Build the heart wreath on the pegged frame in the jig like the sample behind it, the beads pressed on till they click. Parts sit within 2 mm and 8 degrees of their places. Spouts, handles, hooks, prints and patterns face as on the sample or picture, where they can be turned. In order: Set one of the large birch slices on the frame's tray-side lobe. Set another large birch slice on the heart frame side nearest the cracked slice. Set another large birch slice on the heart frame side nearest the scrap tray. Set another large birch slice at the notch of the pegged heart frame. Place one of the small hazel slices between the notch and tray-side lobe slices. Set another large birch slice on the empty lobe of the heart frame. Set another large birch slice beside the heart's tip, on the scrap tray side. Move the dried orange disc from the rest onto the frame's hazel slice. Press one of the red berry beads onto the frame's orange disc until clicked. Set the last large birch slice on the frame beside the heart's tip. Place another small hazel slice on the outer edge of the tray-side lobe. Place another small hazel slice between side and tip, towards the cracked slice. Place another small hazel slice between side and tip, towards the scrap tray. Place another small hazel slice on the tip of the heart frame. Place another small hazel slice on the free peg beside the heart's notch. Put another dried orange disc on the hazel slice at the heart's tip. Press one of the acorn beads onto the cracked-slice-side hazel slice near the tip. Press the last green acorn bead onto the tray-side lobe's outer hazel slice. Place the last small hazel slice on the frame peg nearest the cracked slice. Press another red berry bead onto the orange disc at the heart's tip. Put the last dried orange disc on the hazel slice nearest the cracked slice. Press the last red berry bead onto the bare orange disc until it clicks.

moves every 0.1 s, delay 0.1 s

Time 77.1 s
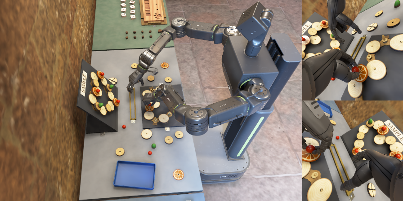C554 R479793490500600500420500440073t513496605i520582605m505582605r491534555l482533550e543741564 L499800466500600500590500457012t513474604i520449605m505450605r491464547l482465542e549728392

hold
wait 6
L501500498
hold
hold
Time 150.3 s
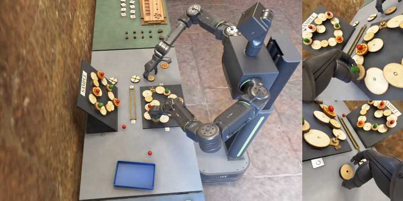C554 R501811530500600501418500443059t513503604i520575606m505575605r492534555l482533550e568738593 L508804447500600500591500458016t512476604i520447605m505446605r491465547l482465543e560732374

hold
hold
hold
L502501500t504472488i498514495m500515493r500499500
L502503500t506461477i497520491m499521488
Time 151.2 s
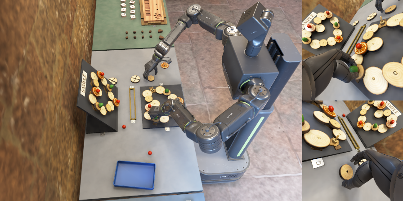C554 R501810530500600500418500443059t513503604i520575606m505575605r492534555l482533550e568738593 L508805447499600500591501458014t511474604i520449605m506446605r491464547l482465543e560733374

L501512499e497503504
L501514500t507460476m499521489e497505504
L500500500500500500500
L501500500500500499500
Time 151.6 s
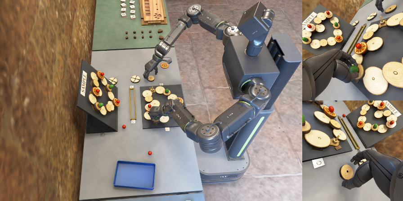C554 R501810530500600500418500443059t513503604i520575606m505575605r492534555l482533550e568738593 L508806447499600500591501458013t511474604i523450605m505447605r491464547l482465543e560733375

L500500500
hold
hold
hold
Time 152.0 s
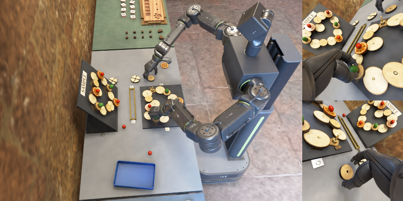C554 R501811530500600501418500443059t513503604i520575606m505575605r492534555l482533550e568738593 L508805447500600500591500458013t511474604i523450605m506446605r491464547l482465543e560732374

R501507499t500503500m500498500 L501500500t506466483i494516493m498518491
R501513499t500506500i500497500m500495500 L501499500t502486496i497506498m499507497
R501515499 Lt501501500i500499500m501500500
R501511500t500505500m500495500 Lt501502500i501499500m503498500
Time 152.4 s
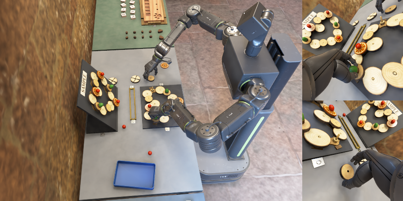C554 R501813530500600501418500443053t513507604i520573606m505572605r492534555l482533550e568740592 L508805447500600500591500458014t509475604i522449605m503447605r491464547l482465543e560732374

R501506499t500505500i500497500m500495500 Lt501502500i501498500m501498500
Rt500505500i500496500m500495500 Lt501501500i501498500m501497500
Rm500495500 Lt501504500i500494500m501495500r500500501l500500501
R501500500t500499500i500496500m500499500 L502498500t502508500i499491500m501490500l500502502
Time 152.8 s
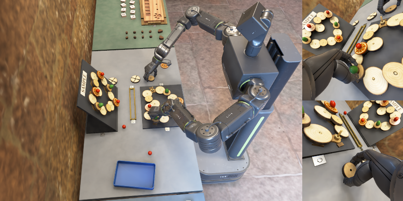C554 R501815530500600500418500443044t513511604i520570606m505567605r492534555l482533550e568740592 L508805447500600500591500458020t510477604i524447605m505443605r491464547l482465543e560732374

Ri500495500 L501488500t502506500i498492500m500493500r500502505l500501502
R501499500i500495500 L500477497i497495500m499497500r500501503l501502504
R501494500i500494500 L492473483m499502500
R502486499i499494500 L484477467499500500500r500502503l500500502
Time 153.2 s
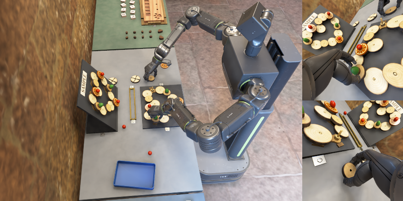C554 R501815530500600500418500443044t513510604i520566606m505567605r492534555l482533550e568740592 L507801447500600500591501458034t512484604i521438605m505436605r492465551l482467546e561729373

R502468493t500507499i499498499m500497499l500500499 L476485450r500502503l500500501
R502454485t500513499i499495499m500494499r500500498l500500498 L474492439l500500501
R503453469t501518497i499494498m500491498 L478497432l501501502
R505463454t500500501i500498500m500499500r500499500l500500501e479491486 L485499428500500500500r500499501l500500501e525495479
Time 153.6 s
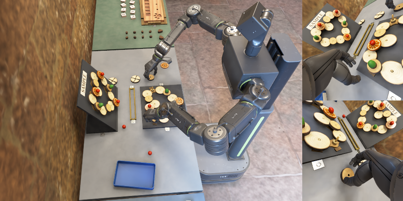C554 R501805528500600500418500443032t513517604i519561605m505563605r492534555l482533549e568737593 L500796431500600500591500458033t512484604i520438605m505438605r492467554l482467548e568726366

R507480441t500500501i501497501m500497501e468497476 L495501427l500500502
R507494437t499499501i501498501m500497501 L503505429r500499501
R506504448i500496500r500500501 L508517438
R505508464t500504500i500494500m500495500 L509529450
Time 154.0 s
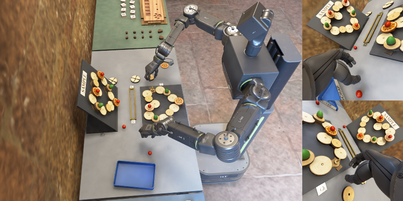C554 R503799509500600501418500443024t513521604i520557606m505558605r492533555l482533550e558737585 L498797408500600500591500458033t512484604i520438605m505438605r492466555l482467550e578726359

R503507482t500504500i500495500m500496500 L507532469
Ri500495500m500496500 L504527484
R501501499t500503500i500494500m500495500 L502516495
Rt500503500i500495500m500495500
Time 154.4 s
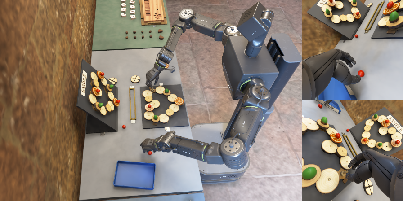C554 R503801503500600501418500443015t513525604i520551605m505554605r492533556l482533550e555738582 L500807397500600500591500458033t512484604i520438605m505438605r492466555l482467550e580730357

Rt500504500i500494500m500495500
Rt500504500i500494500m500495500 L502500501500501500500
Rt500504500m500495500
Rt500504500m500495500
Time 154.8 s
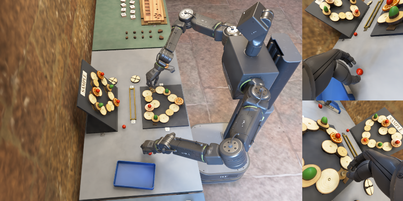C554 R503801503500600501418500443005t513529604i520544606m505548605r492533556l482533550e555738582 L500808397500600500590500457033t512484604i520438605m505438605r492466555l482467550e580730357

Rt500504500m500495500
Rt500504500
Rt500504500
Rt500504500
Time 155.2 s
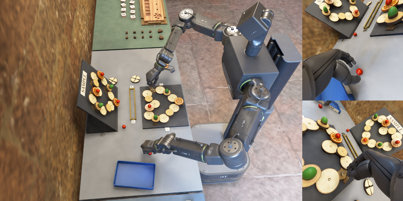C554 R503801503500600501418500443000t513533604i520542606m505542605r492533556l482533550e555738582 L500808397500600500590500457033t512484604i520438605m505438605r492466555l482467550e580730357

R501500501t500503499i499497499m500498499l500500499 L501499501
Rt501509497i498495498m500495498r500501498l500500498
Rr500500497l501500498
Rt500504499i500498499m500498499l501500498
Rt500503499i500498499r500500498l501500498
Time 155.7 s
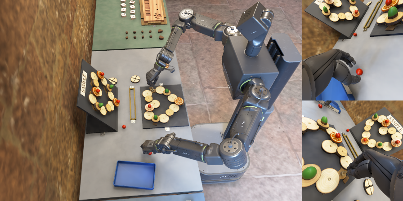C554 R503801503500600501418500443000t513535604i520542605m505541605r492533553l482533548e555739582 L500808397500600500590500457033t512484604i520438605m505438605r492466555l482467550e580730357

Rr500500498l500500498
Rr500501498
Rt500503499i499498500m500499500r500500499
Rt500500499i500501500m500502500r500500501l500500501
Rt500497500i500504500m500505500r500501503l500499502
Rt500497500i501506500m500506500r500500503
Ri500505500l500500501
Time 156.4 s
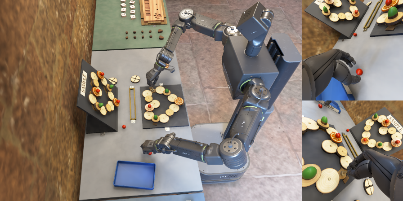C554 R503801503500600501418500443000t513533604i520544605m505544605r492534553l482533548e555739582 L500808397500600500590500457033t512484604i520438605m505438605r492466555l482467550e580730357

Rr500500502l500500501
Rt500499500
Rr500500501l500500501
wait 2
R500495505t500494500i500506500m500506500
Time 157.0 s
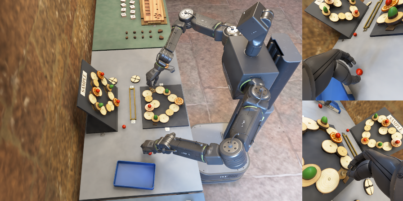C554 R503801503500600501418500443004t513531604i520548605m505548605r492534555l482533549e555739582 L500808397500600500590500457033t512484604i520438605m505438605r492466555l482467550e580730357

R499492512499500500500t500489500i500511500m500512500
R498490528t500484500i500516500m500516500
R497492543t500482500i500518500m500518500 L501499501
R495498557t500482500i500518500m500517500
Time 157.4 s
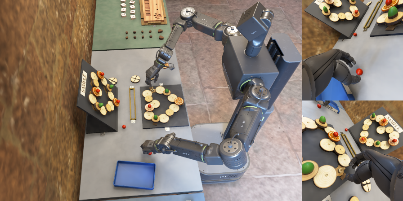C554 R502799510500600500418500443034t513517604i520563605m505563605r492534555l482533549e560737586 L500808397500600500590500457033t512484604i520438605m505438605r492466555l482467550e580730357

R494505563i500512500
R495519557e525499518
R496531546e514503509
R498533528
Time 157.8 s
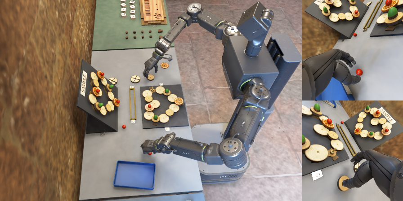C554 R500803528500600499418499443057t513504604i520575605m505574605r492534555l482533550e569736594 L500808397500600500590500457033t512484604i520438605m505438605r492466555l482467550e580730357

R499527515
R500516505
hold
R501502500
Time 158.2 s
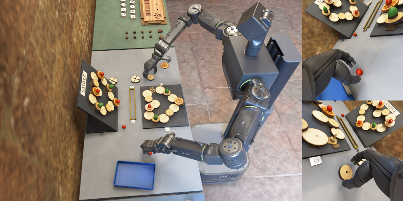C554 R500810532500600500418500443058t513504604i520575605m505575605r492534555l482533550e569738593 L500808397500600500590500457033t512484604i520438605m505438605r492466555l482467550e580730357

hold
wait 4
R501507499t500507500i500496500m500495500
R501513499
R501515499i500496500m500495500
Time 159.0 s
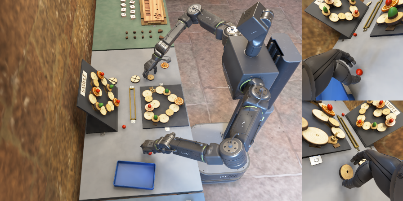C554 R500812532500600500418500443053t513507604i520573605m505572605r492534555l482533550e569738593 L500808397500600500590500457033t512484604i520438605m505438605r492466555l482467550e580730357

R502512500t500505500i500495500m500495500
Rt500504500i500495500m500495500
R501503500t500504500i500495500m500495500
R501501500t500499500i500495500m500499500
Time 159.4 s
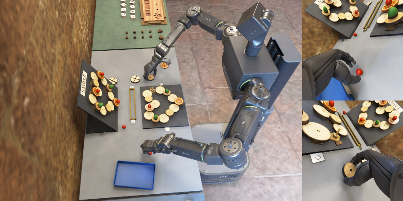C554 R500815532500600500418500443043t513512604i520567606m505567605r492534555l482533550e568740593 L500808397500600500590500457033t512484604i520438605m505438605r492466555l482467550e580730357

Rt499500500i500499500
Rt500507499i500498499m500497499r500500499
R501500500t501514498i499496499m500494498r500500497l501501498
R501495500t501517497i499494499m500493498
R501488500t501516498
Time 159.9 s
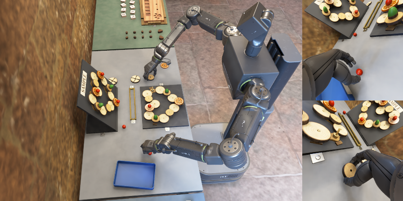C554 R500815532500600500418500443041t513512604i520566605m505566605r492534554l482533549e568740592 L500808397500600500590500457033t512484604i520438605m505438605r492466555l482467550e580730357

R501476498t501516498i499492500m500492499r500500498l500500498
R502465494t501515498r500500498
R504458481i499492499r500500498l500500498
R505458465t501513498i499493499r500500498l500500498
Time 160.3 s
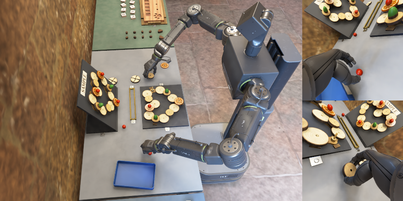C554 R500808531500600500418500443040t513513604i520566606m505566605r492534551l482533546e569737594 L500808397500600500590500457033t512484604i520438605m505438605r492466555l482467550e580730357

R506469448t501510499i500495499m500494499r500500498e475493483
R507483439t501512498i500494499m500493498r500500498l500501498
R507496441t501514498r499501498
R506502449t500516497i499493499m500492498
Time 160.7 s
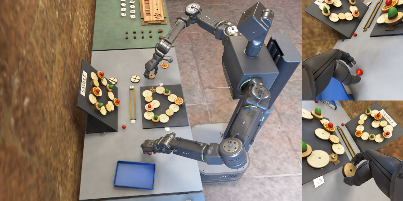C554 R502798515500600500418500443040t513513605i520565605m505566605r492534549l482534544e561736587 L500808397500600500590500457033t512484604i520438605m505438605r492466555l482467550e580730357

R505506465l500501499
R504507478t500511498i499495499m500495499r500501499
R503506490
Rr500501499
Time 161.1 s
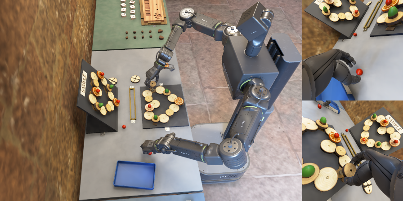C554 R503800503500600500418500443040t513513604i520565605m506566605r491535548l482535543e555738582 L500808397500600500590500457033t512484604i520438605m505438605r492466555l482467550e580730357

Rt501512499m500494499r500501499
Rt501514498i499494500m500493499
Rt501516498
Ri499493499m500492498
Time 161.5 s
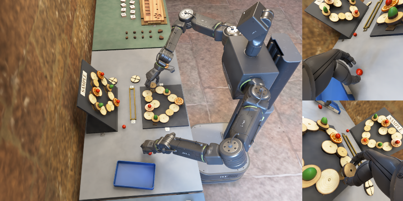C554 R503801502500600500418500443040t513513604i520566605m506566605r492536547l482535543e555739582 L500808397500600500590500457033t512484604i520438605m505438605r492466555l482467550e580730357

Rt501513498i499494499m500493498
Rt501510498
Ri500495500m500494499
Rt501511498
